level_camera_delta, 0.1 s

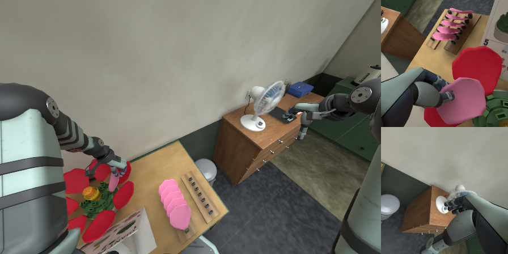R 345 305 307, 0 100 0, 3 0 100, 81, tips 13 -10 103, 18 89 104, 3 90 105, -11 90 102. L -347 590 268, -37 90 -23, -85 -43 -31, 0, tips 13 -36 104, 20 -47 106, 5 -44 106, -9 -36 47. Base. Camera 825, 0 71 71, 100 0 0

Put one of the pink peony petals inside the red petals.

L501499500t500499500i500500500m500500500r500500500
